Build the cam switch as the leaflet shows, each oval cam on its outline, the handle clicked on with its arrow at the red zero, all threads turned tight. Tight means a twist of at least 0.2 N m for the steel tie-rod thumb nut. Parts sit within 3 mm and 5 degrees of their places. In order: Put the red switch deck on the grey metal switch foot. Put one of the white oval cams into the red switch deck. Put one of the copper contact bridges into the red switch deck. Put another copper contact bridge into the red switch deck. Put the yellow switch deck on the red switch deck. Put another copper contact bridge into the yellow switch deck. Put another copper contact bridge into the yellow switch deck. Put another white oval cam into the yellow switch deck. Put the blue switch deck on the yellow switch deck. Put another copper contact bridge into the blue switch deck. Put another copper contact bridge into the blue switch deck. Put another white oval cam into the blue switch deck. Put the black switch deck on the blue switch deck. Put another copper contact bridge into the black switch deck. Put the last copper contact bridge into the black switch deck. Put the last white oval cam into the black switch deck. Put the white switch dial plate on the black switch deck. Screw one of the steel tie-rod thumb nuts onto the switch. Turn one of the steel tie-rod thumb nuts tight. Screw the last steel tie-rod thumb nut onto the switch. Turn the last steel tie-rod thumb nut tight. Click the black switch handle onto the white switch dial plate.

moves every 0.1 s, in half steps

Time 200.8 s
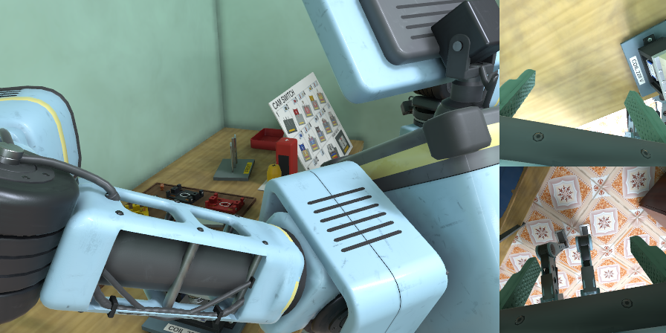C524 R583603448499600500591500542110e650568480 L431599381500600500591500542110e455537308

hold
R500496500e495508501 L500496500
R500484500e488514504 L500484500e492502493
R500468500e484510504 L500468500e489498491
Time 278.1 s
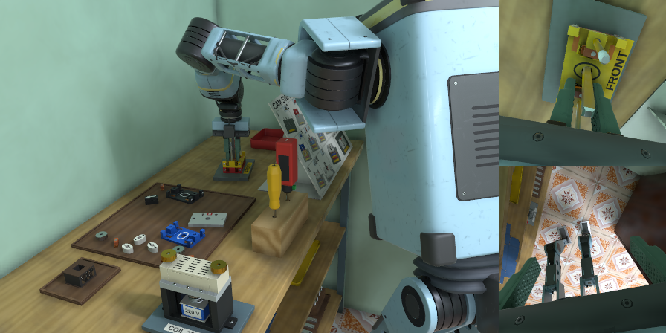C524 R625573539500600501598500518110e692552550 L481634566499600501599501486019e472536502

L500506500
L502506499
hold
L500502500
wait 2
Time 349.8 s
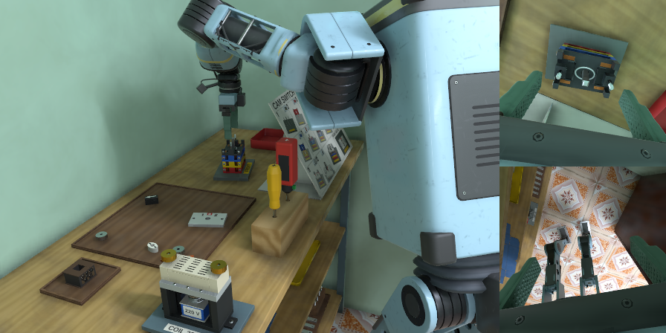C524 R625573539500600501598500518110e692552549 L481611568498600501517500599095e474522500

L463490418498538501494
L452510395500548500486
L445520382499554498500
L446522379497556499492
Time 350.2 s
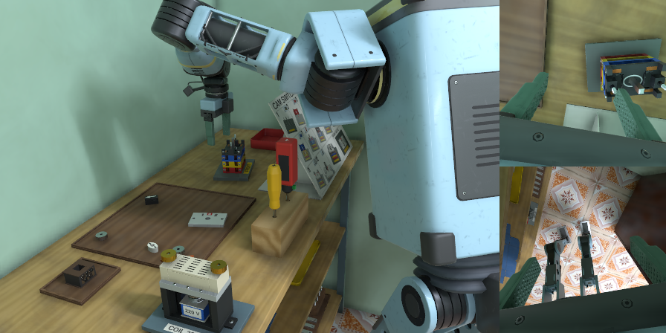C524 R625573539500600501598500518110e693552549 L471612547498600501548500588081e462522479

L448524375498556501500
L457522389498550501492
L467518411497540499500
L475514425497532499500
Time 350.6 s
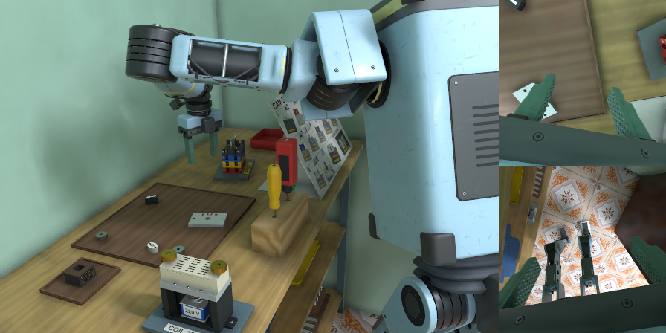C524 R625573539500600501598500518110e693552549 L463616524499600501577500564065e454535451

L479514432498530501492e500632405
L478518425498534501500e518640407
L473518412497538499500e535622406
L472518403496540501492e544596409
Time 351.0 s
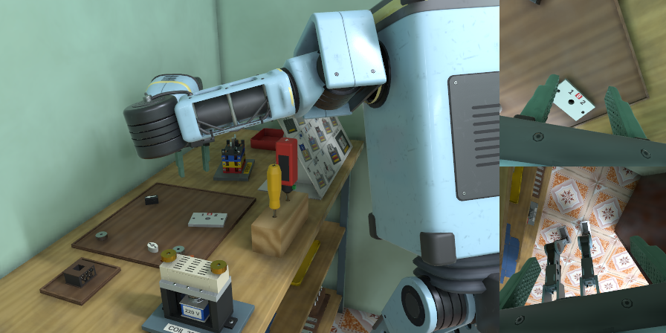C524 R625573539500600501598500518110e693552549 L458620508500600502591499542057e457564430

L472520388497546502500e556574401
L472524376498552501492
L474524367497556499500
L477526368496556501492
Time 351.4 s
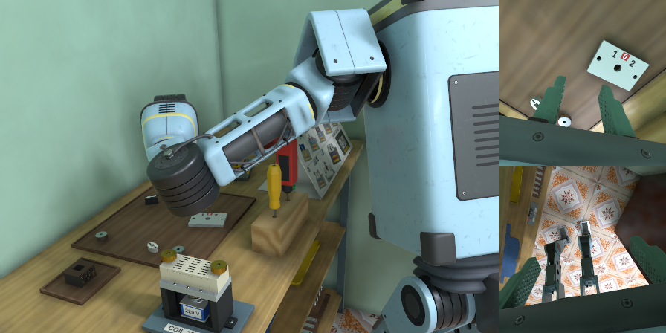C524 R625573539500600501598500518110e692552549 L453624483500600501600500505041e471578408

L478524367498558501500
L481524370498556501494
L484530382498552501500
L486534403497544499500
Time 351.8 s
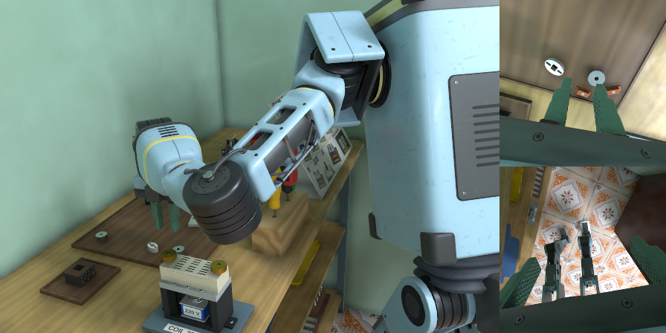C524 R625573539500600501598500518110e692552549 L449630456500600501594501465027e488577389

L490536436497528499500
L495532472498512501500
L500520493
hold
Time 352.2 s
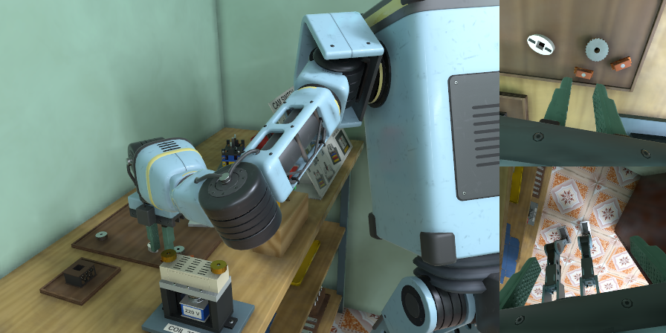C524 R625573539500600501598500518110e692552549 L448636447500600500588500453027e493576385

L500500500500500500500
hold
hold
L499506503
L499514503500502500500
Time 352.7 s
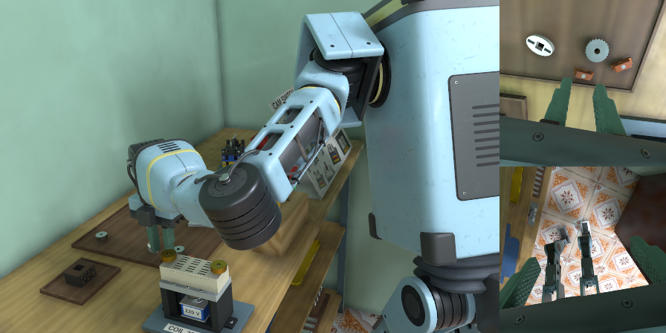C524 R625573539500600501598500518110e692552549 L448637447500600500588500453027e493577385

L499522503
L499526503500502500500
L499522503
L498516501
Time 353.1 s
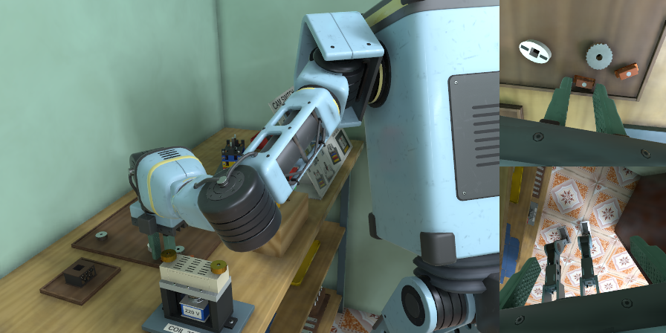C524 R625573539500600501598500518110e692552549 L448642448500600500588500452027e493578386

L500508500
hold
hold
L500500500500500500489
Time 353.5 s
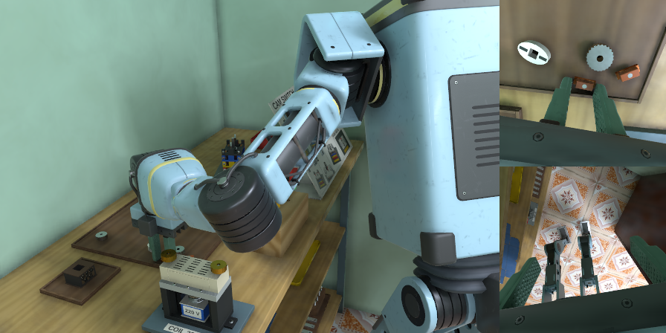C524 R625573539500600501598500518110e692552549 L448643448500600500587500452025e493578386

hold
hold
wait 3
L500488500
L501472502
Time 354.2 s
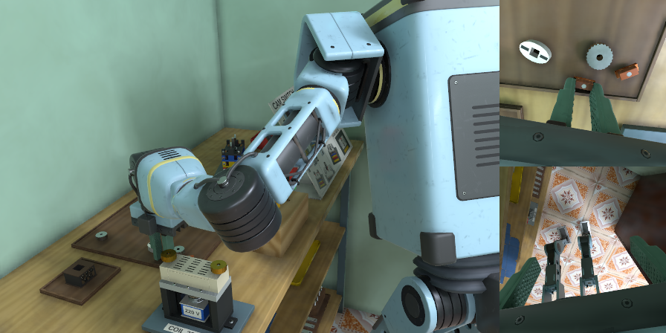C524 R625573539500600501598500518110e692552549 L448641448500600500587500452019e493578386

L503454508
L505446518500498500500
L511450548500496500500
L520460578500494500500
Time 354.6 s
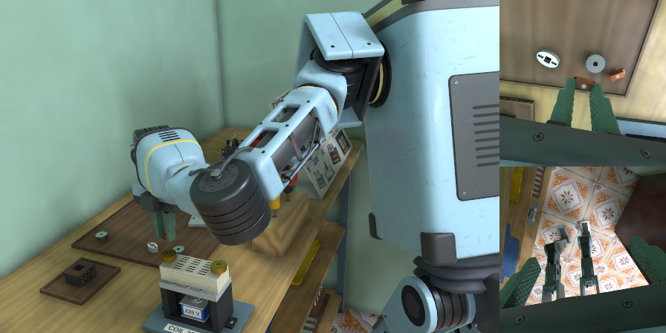C524 R625573539500600501598500518110e692552549 L450630455499600500588501453019e490576387

L527470603500492500500
L531476615500490500500
L532478621500490500500
L531480619500490500500e422478591
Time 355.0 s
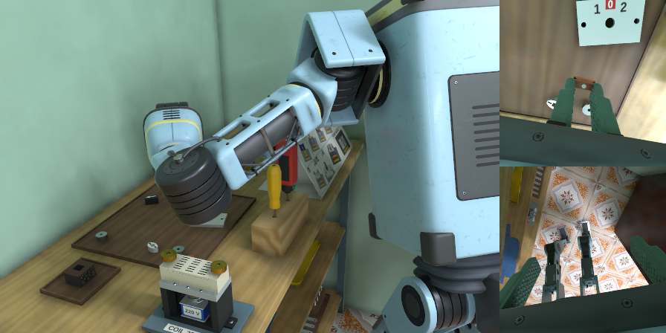C524 R625573539500600501598500518110e692552549 L456625479499600500591501460019e475576402

L532480621502490499500e423462599
L533480618502490499500
L532478617501490502500
L530480613501490502500
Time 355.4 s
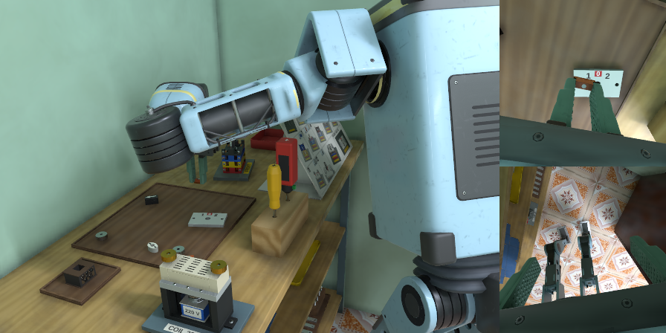C524 R625573539500600501598500518110e692552549 L463621504498600499594501466019e459564425

L529482606502492499500
L527482598502492499500
L525482597502492499500e495390620
L531482608502492499500e512412630
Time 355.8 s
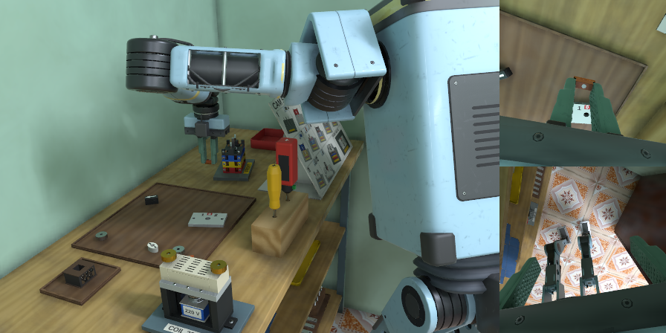C524 R625573539500600501598500518110e692553550 L469618525498600499596501473019e453538452

L535482617502492499500
L538476625504490499500
L537484620502490499500
L535480621502492499500
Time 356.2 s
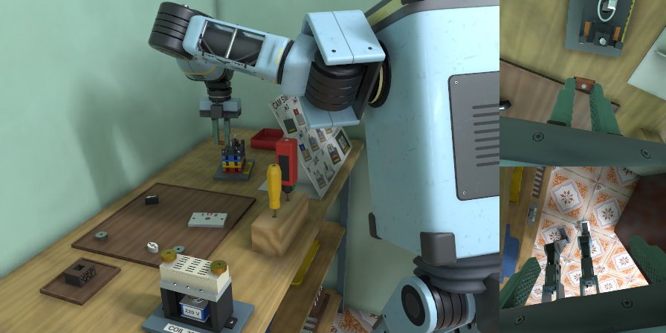C524 R625573539500600501598500518110e692552549 L476613552499600499598501480019e461526481

Re500500500 L533482615502492499500e553500602
L531490605502492499500e551512588
L522506582500492500500e544522571
L514526551
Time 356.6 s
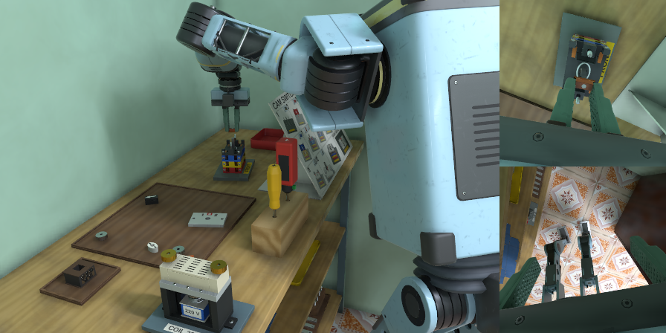C524 R625573539500600501598500518110e692553550 L482612572499600499599501485019e473528501

L506542523503498501500
L500540507
L497530499
L497516499
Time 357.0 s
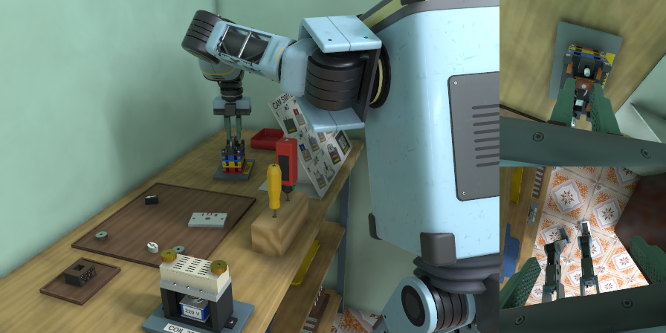C524 R625573539500600501598500518110e692553550 L482620574499600500599501486019e475532505

hold
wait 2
L500502500
L500506500
L500508500
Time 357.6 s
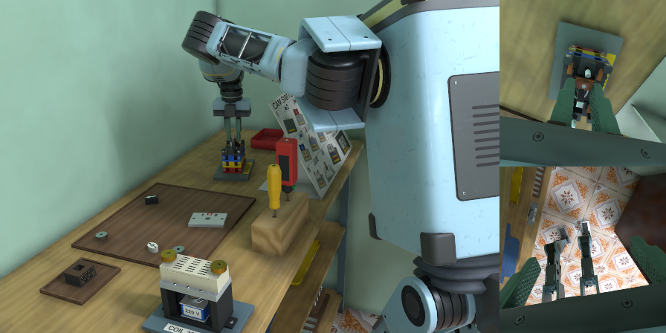C524 R625573539500600501598500518110e692553550 L482621574499600500599501486019e475533505

L501510502498498501500
L499510503
L501510504
L501508504
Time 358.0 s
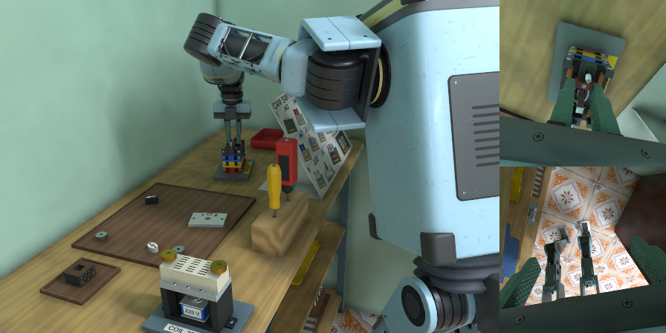C524 R625573539500600501598500518110e692553550 L482623575498600499599502487019e476534506

L501508502
L500508500
L499506498
L500504500
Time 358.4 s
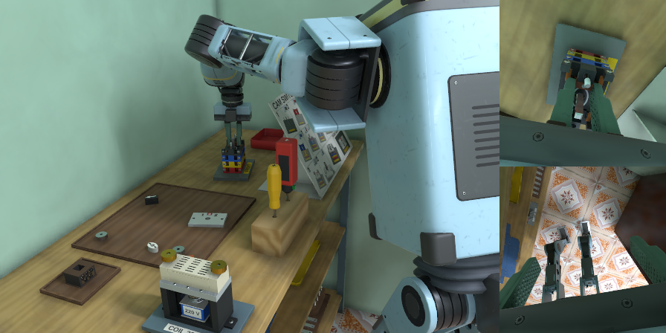C524 R625573539500600501598500518110e692553550 L482624575498600499599502487019e476535506

L500504500
hold
hold
L500504500499500498504
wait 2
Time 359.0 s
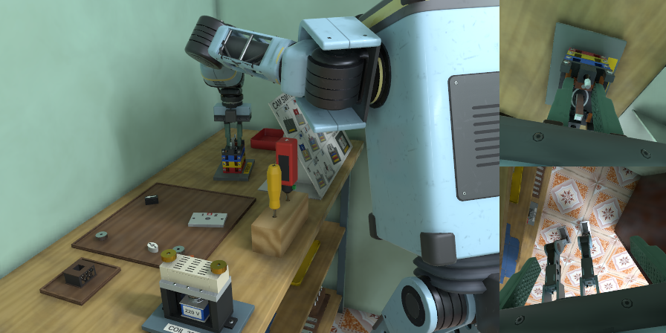C524 R625573539500600501598500518110e692553550 L482625575499600499599501487023e476536507

hold
L500496500
L500484500
L500466500
L500446500
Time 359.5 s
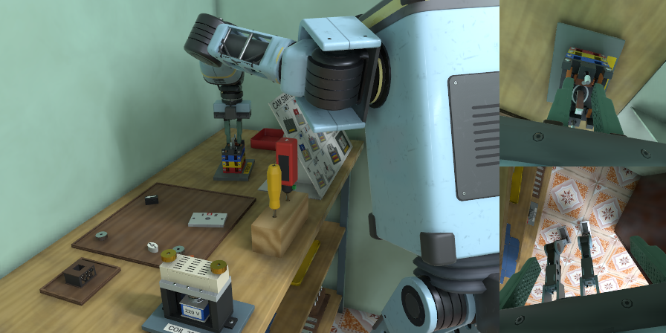C524 R625573539500600501598500518110e692553550 L482621575499600499599501487023e476534506

L500440493
L497446478
L490464454500498500500
L483486419500494500500
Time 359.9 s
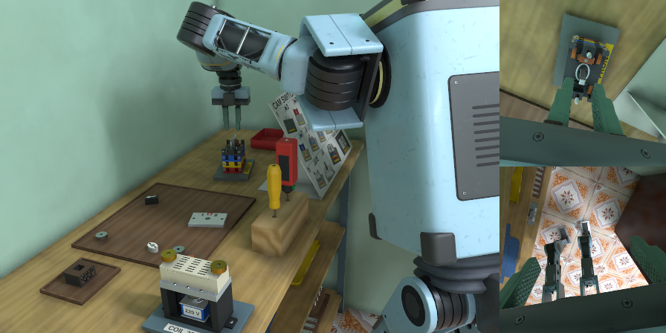C524 R625573539500600501598500518110e692553550 L481610570499600499599501487023e472527499

L478506391500492500500
L476518378500492500500
L476524373500492500500
L477526372500492500500
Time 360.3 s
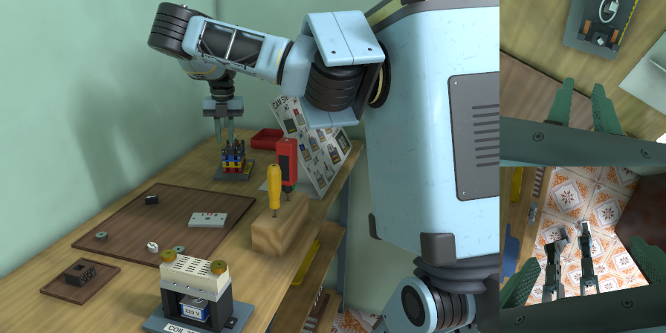C524 R625573539500600501598500518110e692553550 L477613545499600500600501493023e460527477

L479524374497492499500
L480522383497492499500
L479522388498492501503
L482520396500494500500e500624366
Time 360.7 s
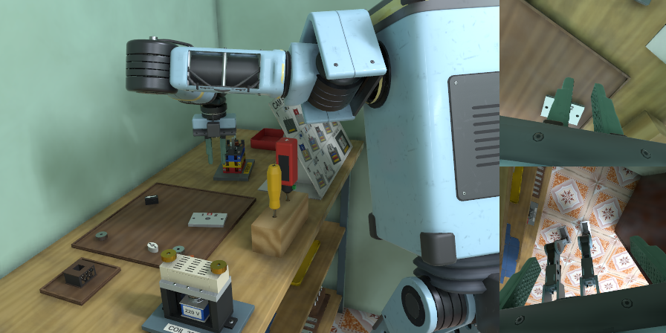C524 R625573539500600501598500518110e692553550 L473618519499600500600501499023e453542448

L483522395499494498500e521620372
L478522391497494499500e537594375
L476522381498492501500e557580371
L476524373498492501500e575572366
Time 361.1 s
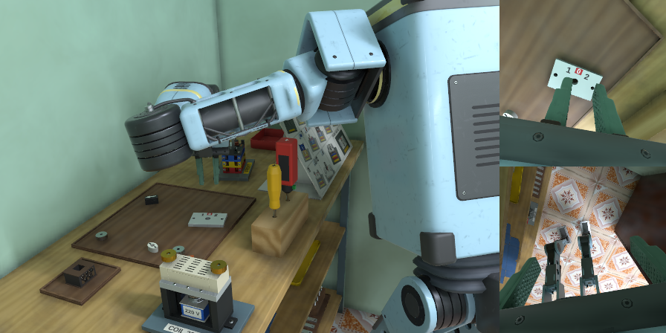C524 R625573539500600501598500518110e692553549 L469622496500600501600500504026e461565419

L475526369498492501500e587550372
L478524369497492499500
L479524371497492499500
L479526378498492501500
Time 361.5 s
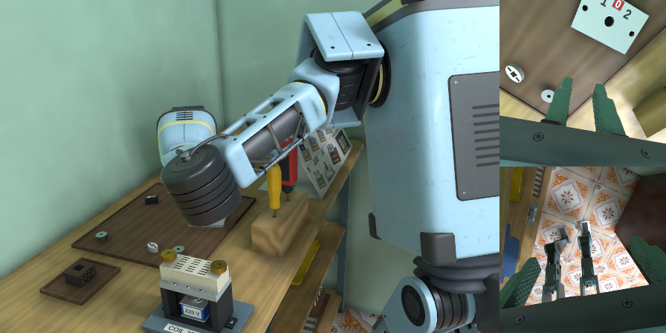C524 R625573539500600501598500518110e692553549 L464627468500600500600500510026e481573393

L481532392500492500500
L485536415
L490536451
L496528481498498501500
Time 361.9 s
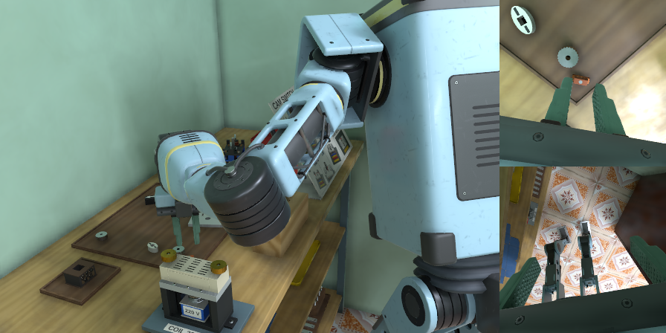C524 R625573539500600501598500518110e692553549 L461635450500600501599500513026e496573382

L499516496
hold
hold
L499504503500500500497
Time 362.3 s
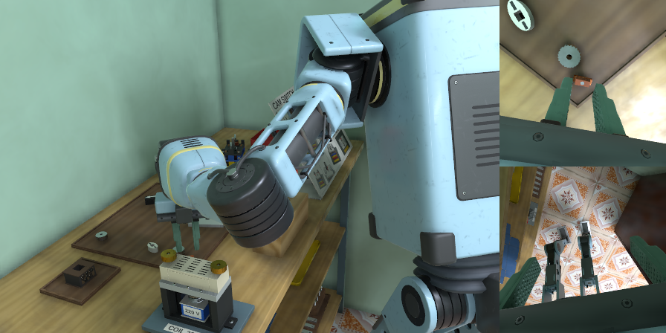C524 R625573539500600501598500518110e692552549 L461637449499600500599501514026e497573381

L498512504500500500496
L498520504
L499524503
L499522503500498500500
